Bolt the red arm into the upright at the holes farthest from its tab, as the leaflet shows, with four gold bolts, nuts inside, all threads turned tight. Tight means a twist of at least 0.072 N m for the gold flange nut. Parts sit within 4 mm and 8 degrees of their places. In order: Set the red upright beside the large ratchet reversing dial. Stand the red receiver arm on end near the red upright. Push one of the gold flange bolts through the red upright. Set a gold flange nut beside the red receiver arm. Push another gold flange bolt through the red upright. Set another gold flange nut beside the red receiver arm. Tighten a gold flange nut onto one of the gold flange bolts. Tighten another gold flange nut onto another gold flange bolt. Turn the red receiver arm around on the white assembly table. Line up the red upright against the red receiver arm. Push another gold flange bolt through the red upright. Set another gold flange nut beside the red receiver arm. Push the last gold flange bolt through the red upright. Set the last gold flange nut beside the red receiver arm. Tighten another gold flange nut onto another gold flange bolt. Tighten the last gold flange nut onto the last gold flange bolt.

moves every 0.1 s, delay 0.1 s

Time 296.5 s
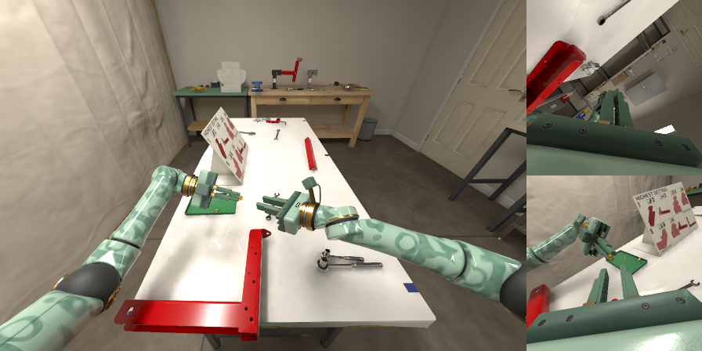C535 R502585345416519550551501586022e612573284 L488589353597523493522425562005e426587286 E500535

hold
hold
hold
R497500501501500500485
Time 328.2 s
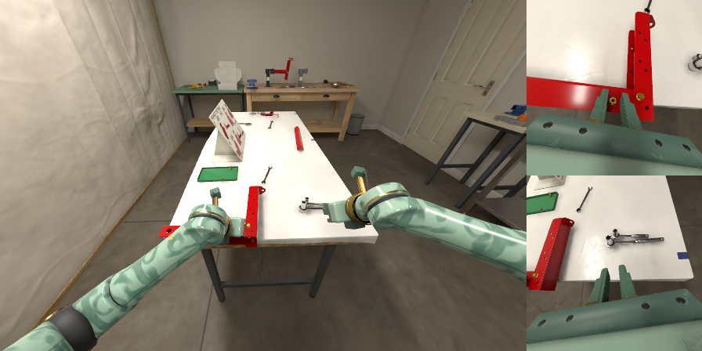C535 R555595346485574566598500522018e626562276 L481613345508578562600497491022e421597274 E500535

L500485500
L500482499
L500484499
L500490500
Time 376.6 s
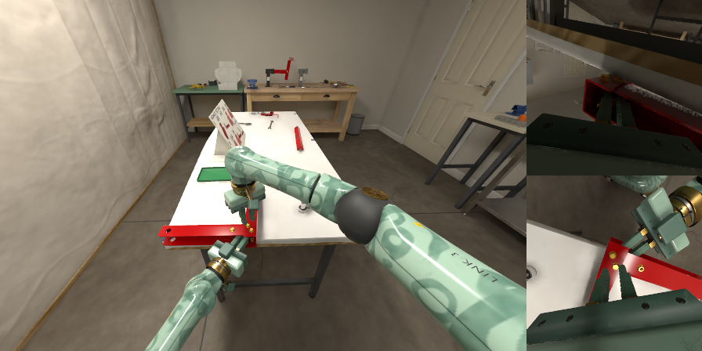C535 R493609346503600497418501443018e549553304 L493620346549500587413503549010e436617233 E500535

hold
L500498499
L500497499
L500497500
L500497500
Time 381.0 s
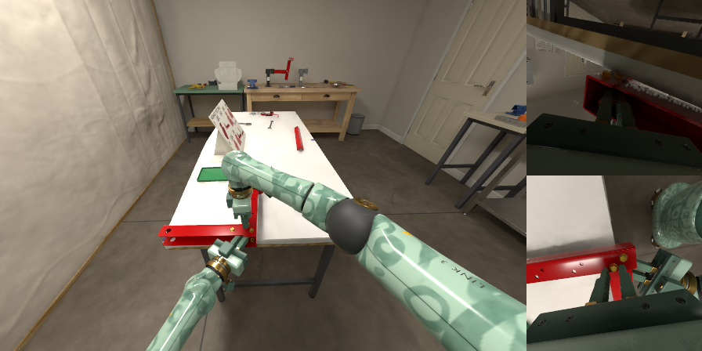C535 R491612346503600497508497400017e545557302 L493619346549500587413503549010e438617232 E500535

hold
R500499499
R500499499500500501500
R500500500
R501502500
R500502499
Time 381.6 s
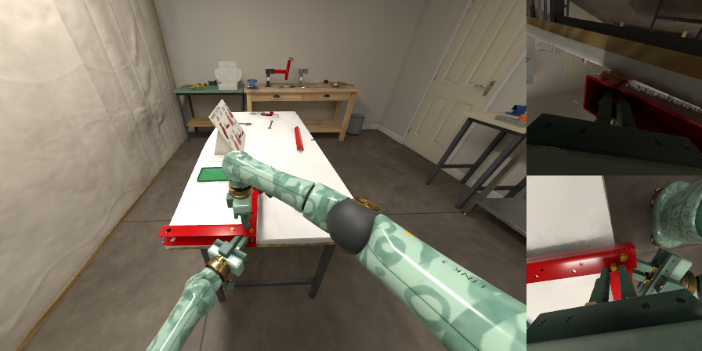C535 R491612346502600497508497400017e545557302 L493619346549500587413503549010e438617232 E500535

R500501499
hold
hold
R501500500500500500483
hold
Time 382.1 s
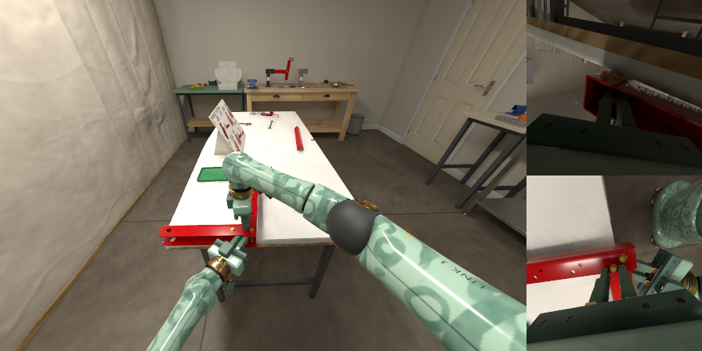C535 R491613346502600497508497400017e546558302 L493619346549500587413503549010e438617232 E500535

hold
hold
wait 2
R500500501501523499500
R500500502502547499500
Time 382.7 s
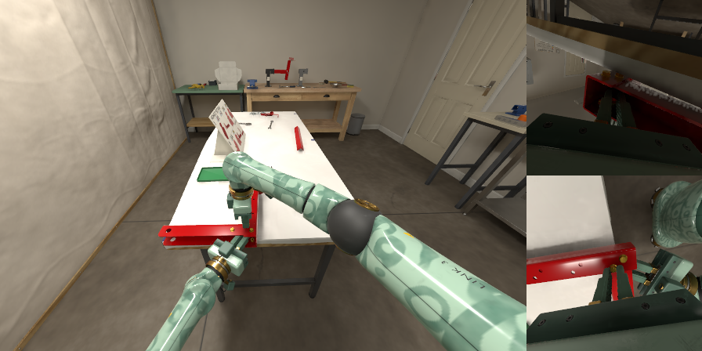C535 R491613346502600497503497400011e546558302 L493619346549500587413503549010e438617232 E500535

R501500502502554499500
R501500502502554499500
R502500502502554499500
R502500502502554499500
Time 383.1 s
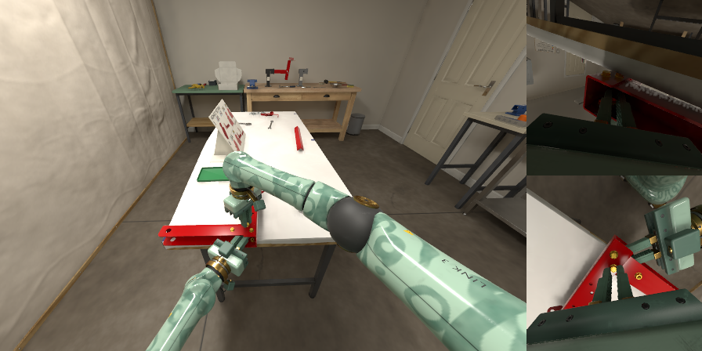C535 R491613347503600497429500430011e545556302 L493619346549500587413503549010e438617232 E500535

R503500501502554499500
R503500501502555499500
R503500500502554499500e504493503
R503500500502551499510
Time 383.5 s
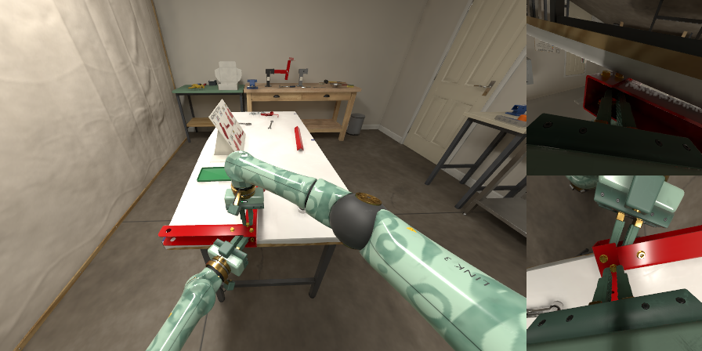C535 R492613348503600497400503506010e546555303 L493619346549500587413503549010e438617232 E500535

R502500500501531499507
R500499499500510500500
hold
R500499500500496500500
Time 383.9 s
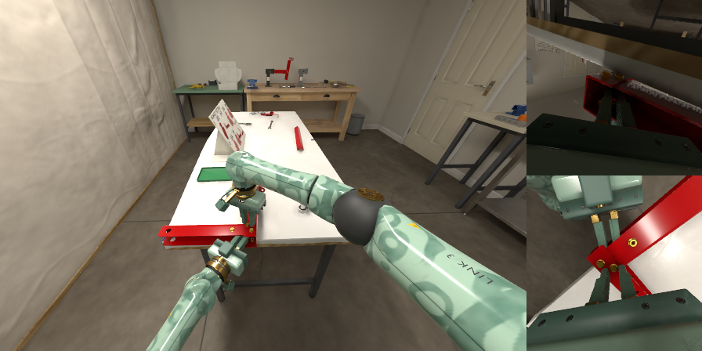C535 R493613348503600497410504543017e547553304 L493619346549500587413503549010e438617232 E500535

R499499500500476500500
R497499499499456501500
R497499499498447501500
R498500499498445501500
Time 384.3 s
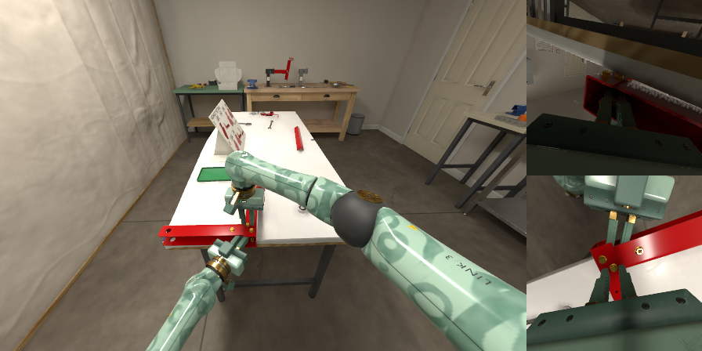C535 R492613348502600497400502499017e547554303 L493619346549500587413503549010e438617232 E500535

R497500499498446501500
R498500498499446501500
R498500497499445501500
R499499497499446501500
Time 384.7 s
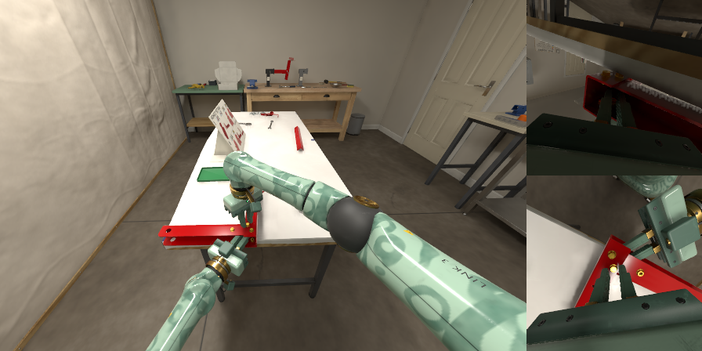C535 R491613347502600497434500425017e545556302 L493619346549500587413503549010e438617232 E500535

R499499497498446501500
R500500497498449501483
R500500498499468500500
Re501497501
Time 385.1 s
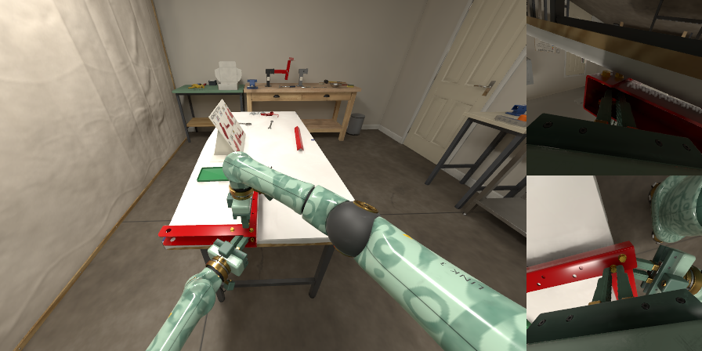C535 R491613346502600497504497400010e545558302 L493619346549500587413503549010e438617232 E500535

R500499499500499500500
R499499500500504500500
R500500501501523500500
R500500502502544499500
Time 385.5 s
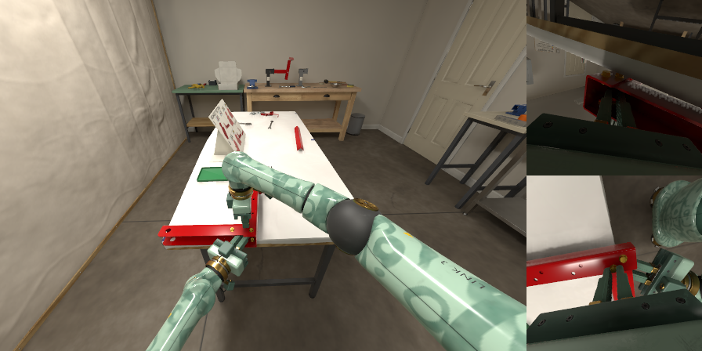C535 R491613346503600497501497400010e545557302 L493618346549500587413503549010e438617232 E500535

R501500502502553499500
R501500502502555499500
R502500502502555499500
R502500502502554499500
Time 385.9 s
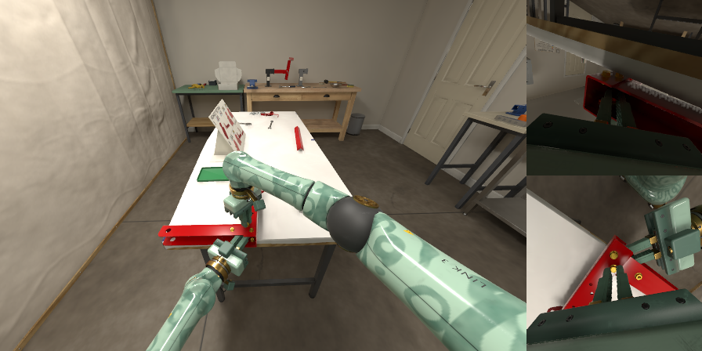C535 R491613347503600497428500430010e545556302 L493619346549500587413503549010e438617232 E500535

R502500501502554499500
R503500501502555499500
R503500501502554499500e505493502
R503500500502551499510
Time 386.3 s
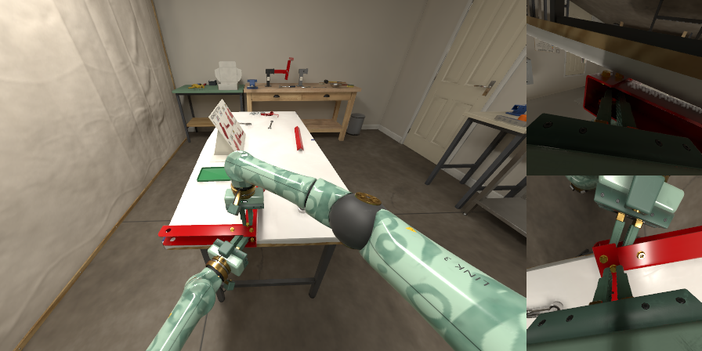C535 R492613347502600497400503506010e546555303 L493619346549500587413503549010e438617232 E500535

R502500500502531499507 L500499499
R500499500501511499500
hold
R500499499500495500500
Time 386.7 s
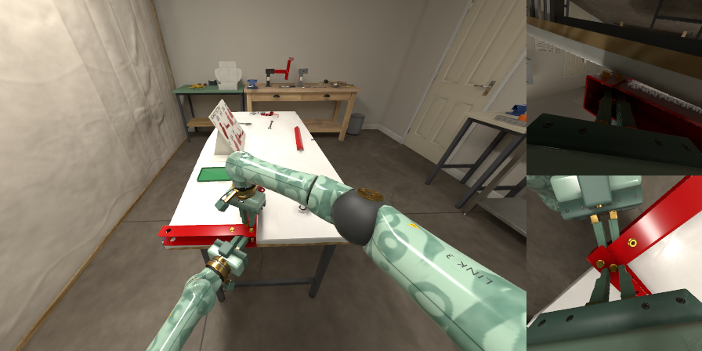C535 R493613348503600497410504544017e547553304 L493619346549500587413503549010e438617232 E500535

R500499499500476501500
R498499500499456501500
R497499500498447501500
R497500499498446501500
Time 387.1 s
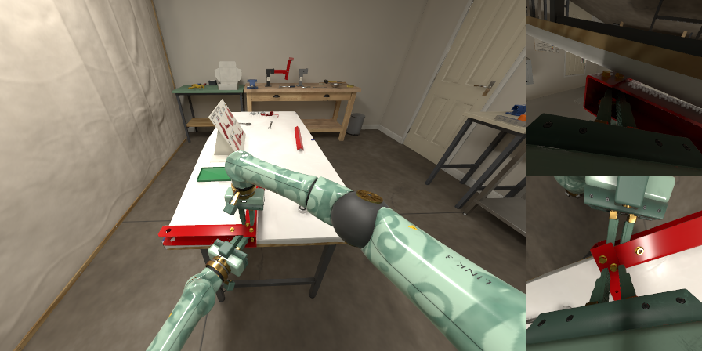C535 R492613348503600497400503499017e547554303 L493619346549500587413503549010e438617232 E500535

R498500498498446501500
R499500498499445501500
R498500498499445501500
R499499497499445501500
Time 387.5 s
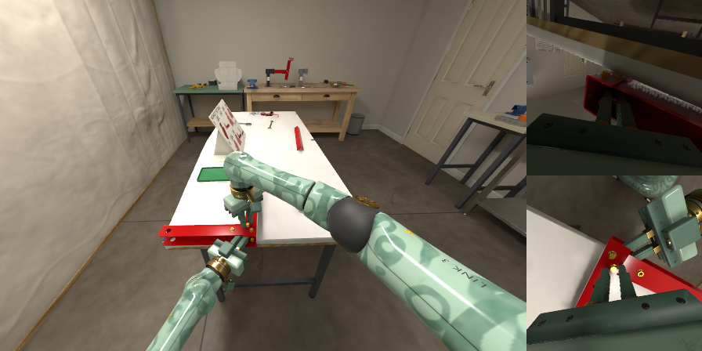C535 R491613347502600497434500425017e546556302 L493619346549500587413503549010e438617232 E500535

R499499497498445501500
R499500497498450501483
R499500498499469500500
hold
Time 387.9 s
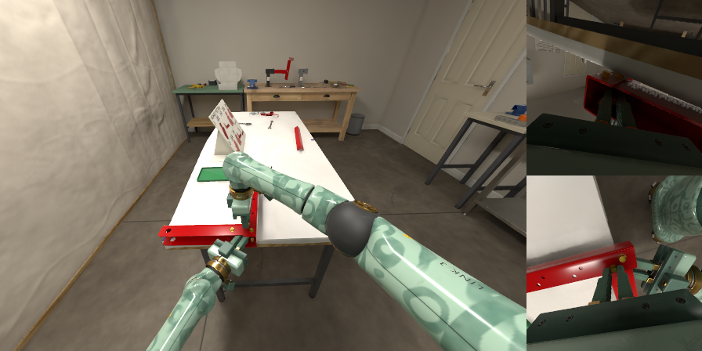C535 R491613346502600497504497400011e545558302 L493619346549500587413503549010e438617232 E500535

hold
hold
hold
R500499501501523500500e502495502
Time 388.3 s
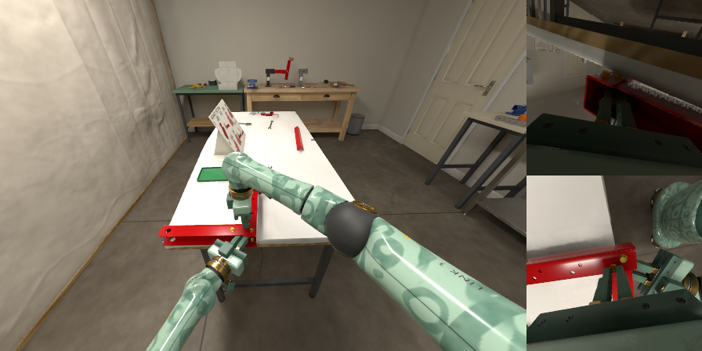C535 R491613346503600497508497400010e545559302 L493619346549500587413503549010e438617232 E500535

R501499502502546499500
R501499502502554499500
R501499502502555499500
R502499501502554499500
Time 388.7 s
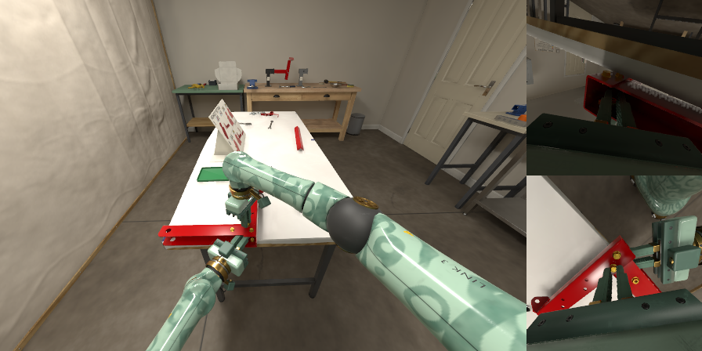C535 R491613347503600497445499417010e545557302 L493619346549500587413503549010e438617232 E500535

R502499501502554499500
R503499501502555499500
R503499500502555499500
R503499500502554499500
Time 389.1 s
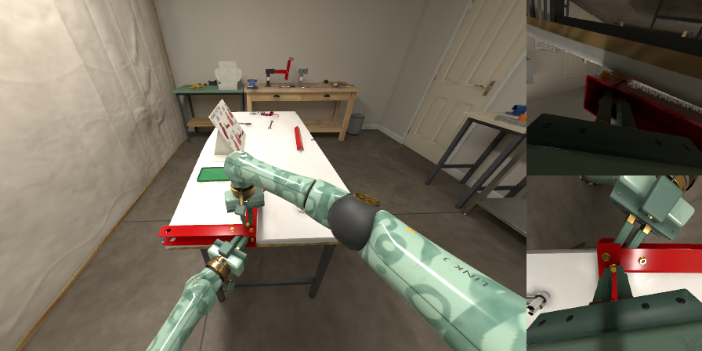C535 R492613348503600497401502485010e546555303 L493619346549500587413503549010e438617232 E500535

R503499500502551499510e504493502
R501499500501532499507
R500499499
hold
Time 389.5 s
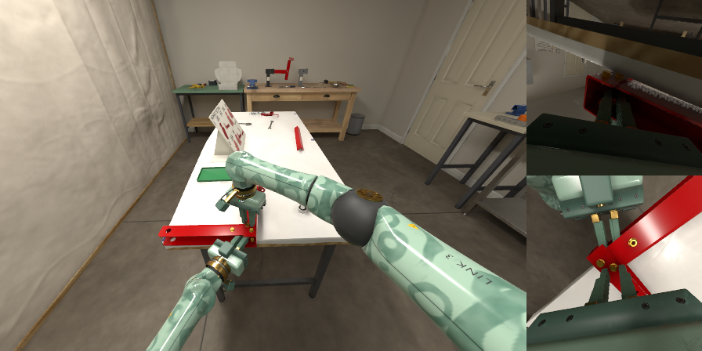C535 R493613348503600497410504543017e547553303 L493619346549500587413503549010e438617232 E500535

R500500500500496500500
R499500500500477501500
R498499499499456501500
R498499499498447501500
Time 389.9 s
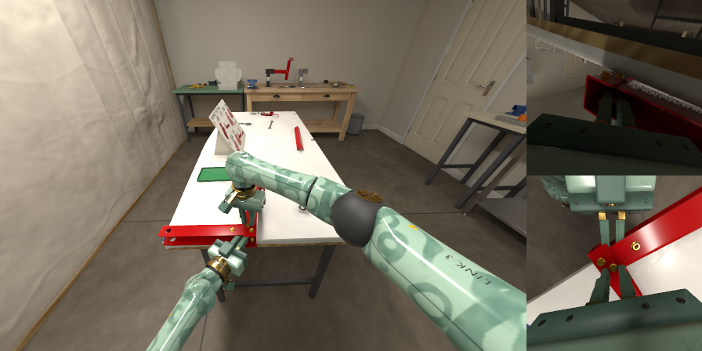C535 R493613348503600497402503520017e547554303 L493619346549500587413503549010e438617232 E500535

R497500499498445501500
R498500499499445501500
R498500498499446501500
R498500498498446501500
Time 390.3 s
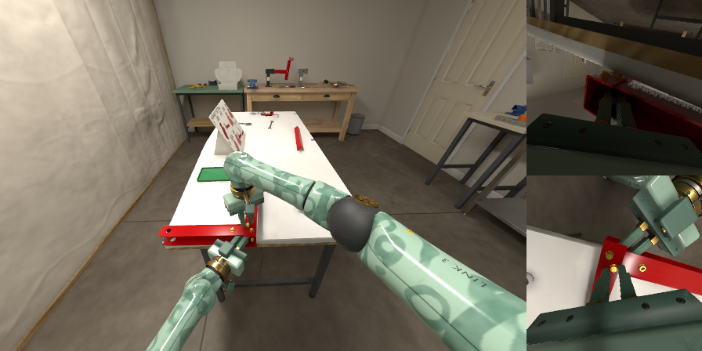C535 R491613347502600498420501441017e546556303 L493619346549500587413503549010e438617232 E500535

R499499497498445501500
R499499496499445501500
R500500497499450501483
R500500498499469500500
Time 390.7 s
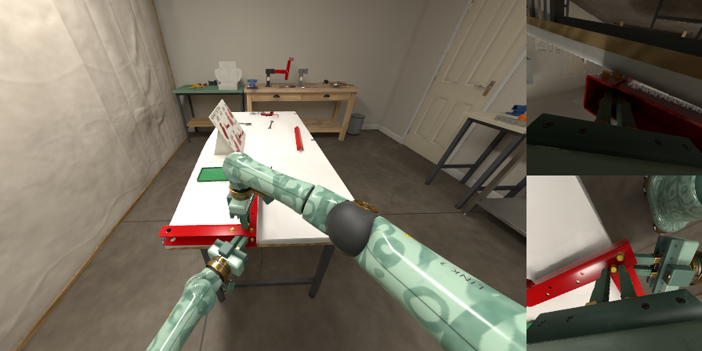C535 R491613346502600497490498401016e545558302 L493619346549500587413503549010e438617232 E500535

R500500499500489500500
hold
R500500500500504500500e500496501
R500500501501524499500e500494502
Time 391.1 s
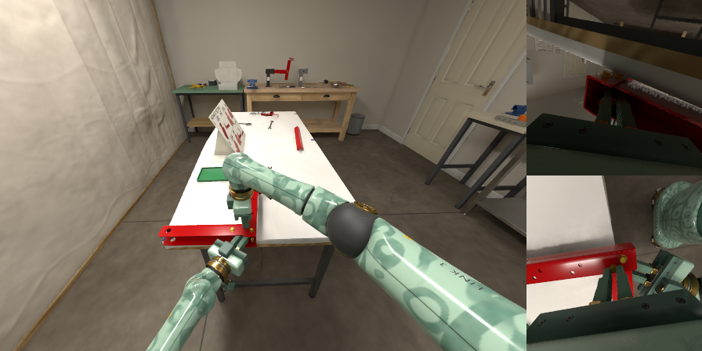C535 R491613346503600498508497400010e545559302 L493619346549500587413503549010e438617232 E500535

R500499502501545499500
R501499502502553499500
R501499502502554499500
R502499502502554499500
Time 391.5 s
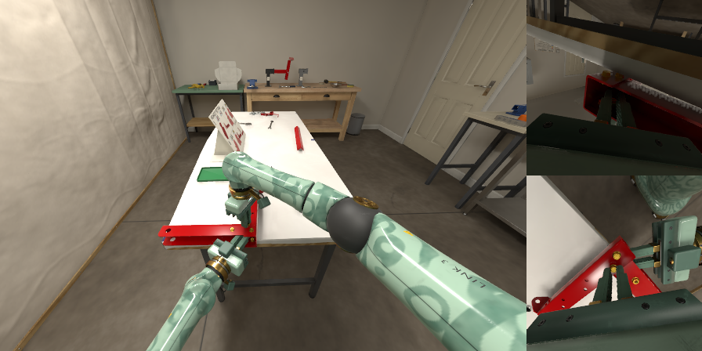C535 R491613347503600497445500417010e545557302 L493618346549500587413504549010e438617232 E500535

R502499502502554499500
R503499501502554499500
R503499501502555499500
R503499500502555499500
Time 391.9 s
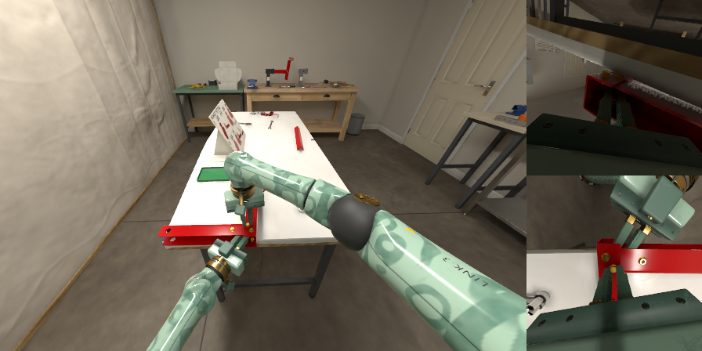C535 R492613347503600497401502485010e546555303 L493619346549500587413504549010e438617232 E500535

R503499500502551499510
R502499500502531499507e503494502
R501499500501510500500
hold
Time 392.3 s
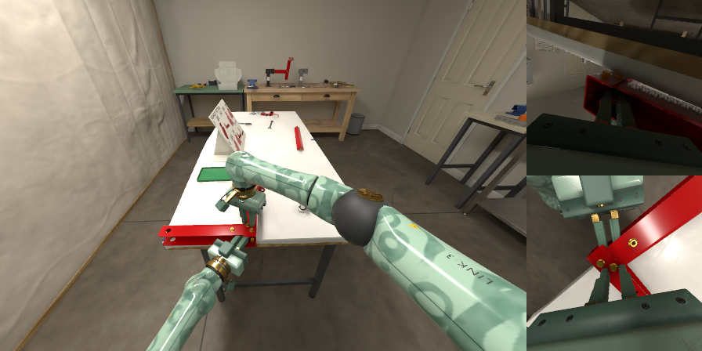C535 R493613348503600498410504543017e547553303 L493619346549500587413503549010e438617232 E500535

R500500499500496500500
R499500500499477500500
R498499500498456501500
R497500499498447501500
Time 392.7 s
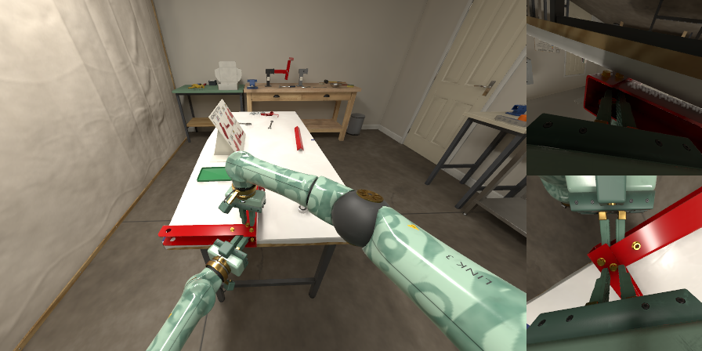C535 R493613348503600497402503520017e547554303 L493619346549500587413503549010e438617232 E500535

R497500499499445501500
R497499498499446501500
R498500498499445501500
R498500498498445501500
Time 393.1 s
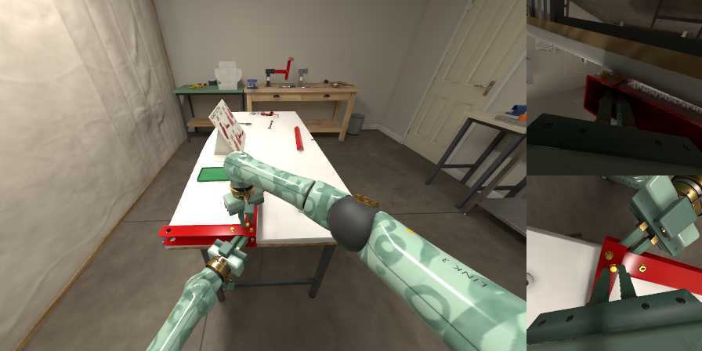C535 R491613347502600497420500441017e546556303 L493619346549500587413503549010e438617232 E500535

R499499498498446501500
R499500497499446501500
R500500497499449501483
R500499498499469500500
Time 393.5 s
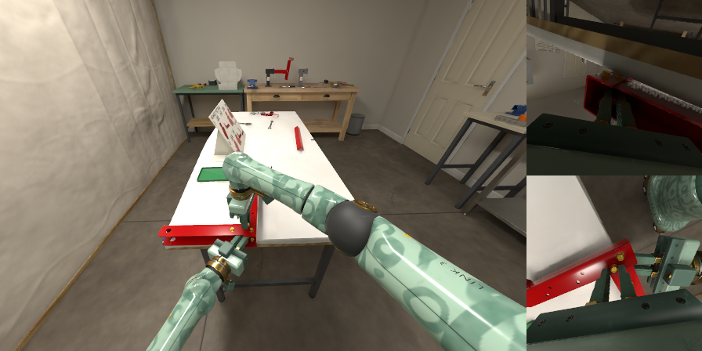C535 R491613346502600497489498401017e545558302 L493619346549500587413503549010e438617232 E500535

R500499499500489500500
hold
R500499499
hold
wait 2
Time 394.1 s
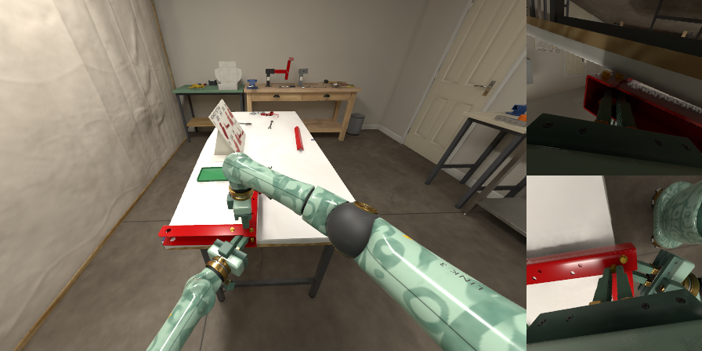C535 R491613346503600498508497400010e545559302 L493619346549500587413503549010e438617232 E500535

R500499500501524500500e500495502
R500499502501547499500
R501499502501554499500
R501499502502554499500
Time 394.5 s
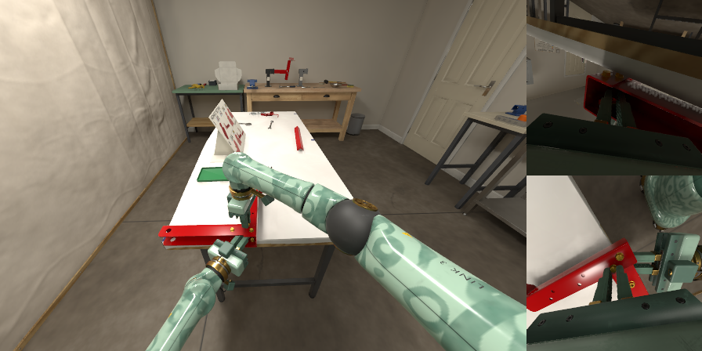C535 R491613347503600497463498407010e545557302 L493619346549500587413503549010e438617232 E500535

R502499502502554499500
R502499501502554499500
R502499501503554499500
R503499501502554499500e505493503
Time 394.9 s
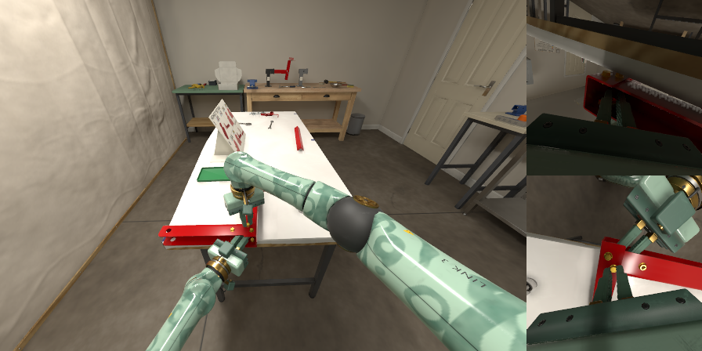C535 R492613348503600497406501465010e545556302 L493619346549500587413503549010e438617232 E500535

R503499500502555499500
R503499500502551499510
R502499500501531499507
R500499499500507500500
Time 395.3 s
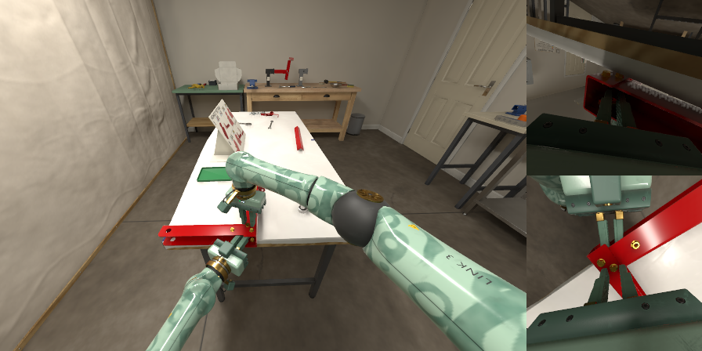C535 R493613348503600497408504539020e547554303 L493619346549500587413503549010e438617232 E500535

R498499499500478501500
R498500500499456501500
R498500499498447501500
R497500499498445501500
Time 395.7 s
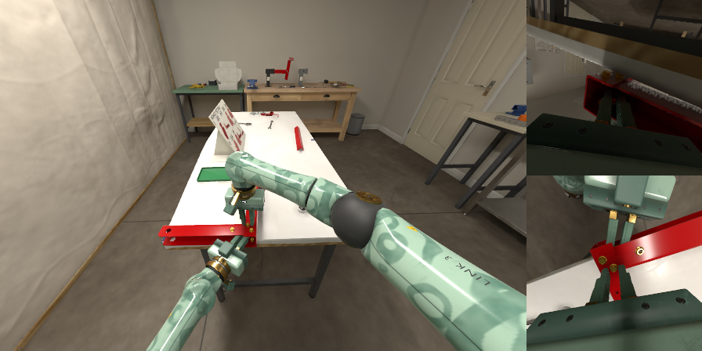C535 R492613348503600497400503499017e547554303 L493619346549500587413503549010e438617232 E500535

R497500499499445501500
R498500498499445501500
R499499497499446501500
R499499497499446501500
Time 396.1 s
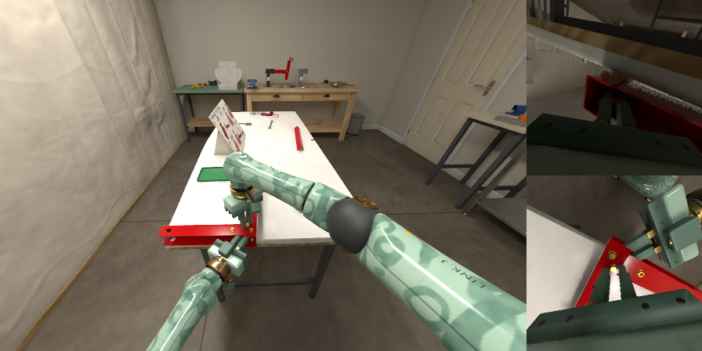C535 R491613347502600497434500425017e545557302 L493619346549500587413503549010e438617232 E500535

R499500497498445501500
R499500497498449501483
R500499498499469500500
R500499499
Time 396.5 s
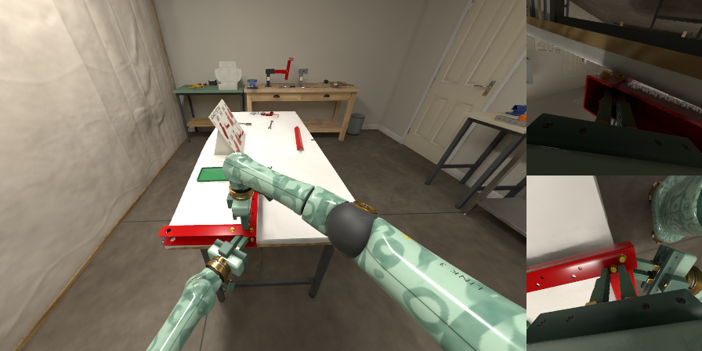C535 R491613346502600497504497400011e545559302 L493619346549500587413503549010e438617232 E500535

hold
R500499500501504500500
R500499501501523500500e502495502
R501499502501544499500
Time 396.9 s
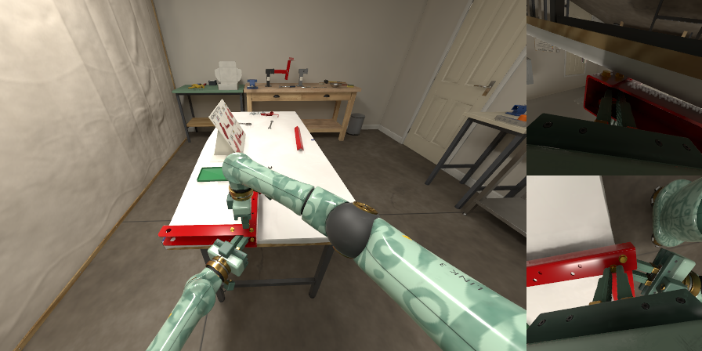C535 R491613346503600497501497400010e545559302 L493619346549500587413503549010e438617232 E500535

R501499502502553499500
R501499502502554499500
R502499502502555499500
R502499501502555499500
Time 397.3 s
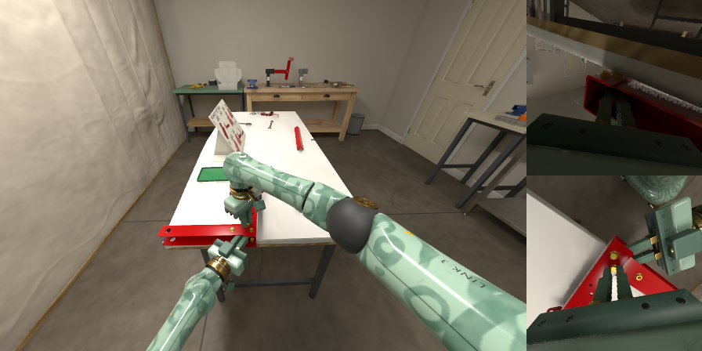C535 R491613347502600497429500430010e545557302 L493619346549500587413503549010e438617232 E500535

R503499501502554499500
R503499501502554499500
R503499500502554499500e504493502
R503499500502550499510
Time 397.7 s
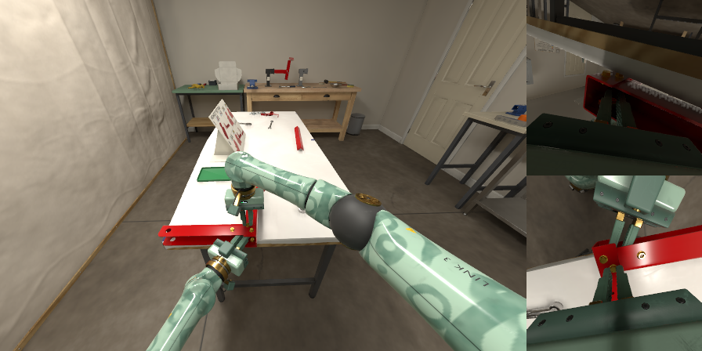C535 R492613348502600497400503506010e546555303 L493619346549500587413503549010e438617232 E500535

R502499500501531499507
hold
R499500499500501500500
R499500499500496500500
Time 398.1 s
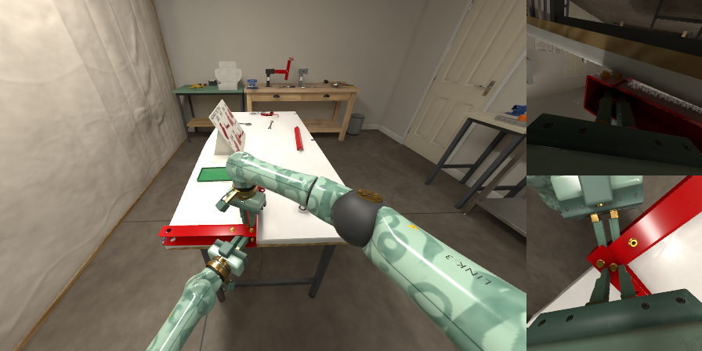C535 R493614348503600497410504543017e547554303 L493619346549500587413503549010e438617232 E500535

R499499499500477501500
R498499499499456501500
R498500500498447501500
R497500499498446501500
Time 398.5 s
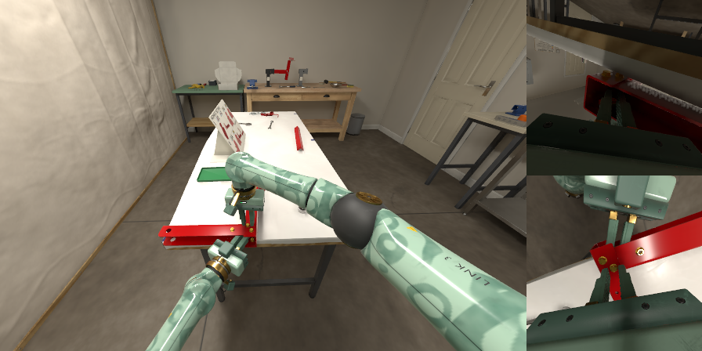C535 R492614348502600497400502499017e547555303 L493619346549500587413503549010e437617232 E500535

R498500499499446501500
R498499498499445501500
R498499498499445501500
R499500497499445501500
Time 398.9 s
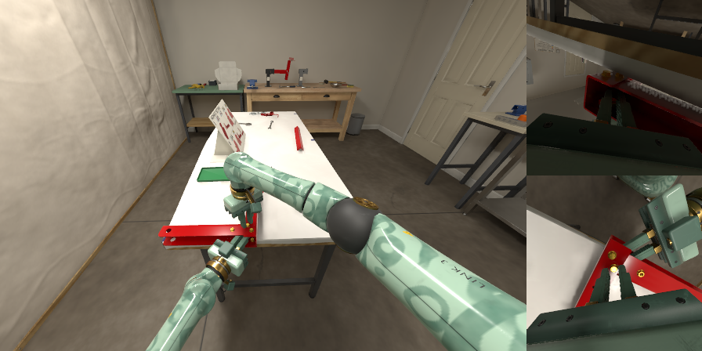C535 R491613347502600497434499425017e545557302 L493619346549500587413503549010e437617232 E500535

R499500497498446500500
R499499497498450500483
R499499498499469501500
R500500499500489501500
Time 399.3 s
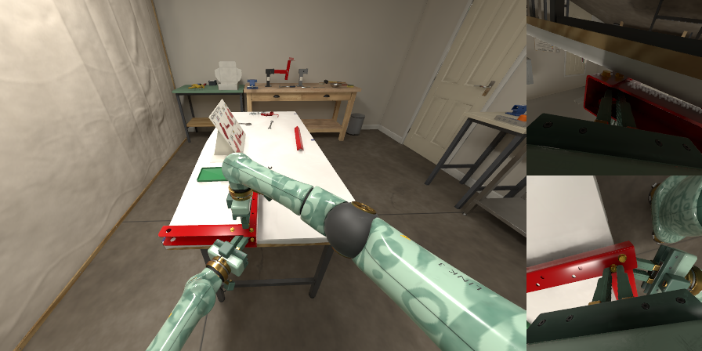C535 R491613346503600497504497400011e544559302 L493619346549500587413503549010e438617232 E500535

hold
hold
hold
R500500500501524499500e501495502
R501500501502547499500
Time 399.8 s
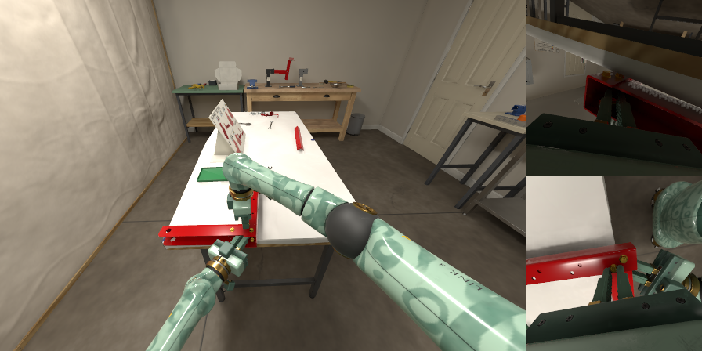C535 R491614346502600497508497400011e545559302 L493619346549500587413503549010e438617232 E500535

R501499502502554499500 L500499500
R501499502501554499500
R502500502502554499500
R502500501502554499500
